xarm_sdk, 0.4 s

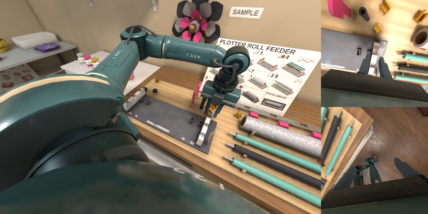R 329 -328 1042, 0 0 -100, -34 -94 0, 110. L 435 170 954, 0 1 -100, 30 -95 0, 26. Base. Head 50 45. Camera 81 62 1295, 45 54 -71, 77 -64 0
right.set_servo_cartesian([329.0, -328.0, 1042.2, -180.0, 0.3, -19.7])
right.set_gripper_position(850)
left.set_servo_cartesian([435.2, 170.2, 954.2, -179.7, -0.2, 17.6])
left.set_gripper_position(197)
base.move(0.0, 0.0, 0.0)
head.move(50.0, 45.1)

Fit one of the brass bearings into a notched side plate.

right.set_servo_cartesian([329.4, -327.9, 1042.4, -180.0, 0.3, -19.7])
left.set_servo_cartesian([542.5, 213.4, 953.8, -179.9, -0.3, 14.5])
head.move(49.9, 45.0)
